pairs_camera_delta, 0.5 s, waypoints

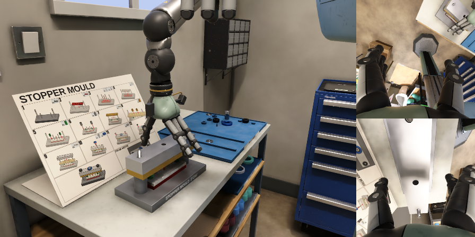R -40 76 751, 2 95 30, 81 15 -56, 126, tips 0 -73 146, 23 99 133, 0 73 147, -23 101 130. L 44 -148 368, 0 95 31, 15 -31 94, 126, tips 0 76 145, 23 -74 147, 0 -74 147, -23 -74 147. Base. Camera 418, 1 -95 -31

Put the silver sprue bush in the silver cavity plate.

R: position x=+3 y=-44 z=-3 grip=-20 thumb thumb_x=+0 thumb_y=+11 thumb_z=-1 index index_x=+0 index_y=+3 index_z=-4 middle middle_x=+0 middle_y=-14 middle_z=+0 ring ring_x=+0 ring_y=+2 ring_z=-1 | L: position x=+0 y=+0 z=+0 | base forward=+0 left=+0 turn_left=+0.0
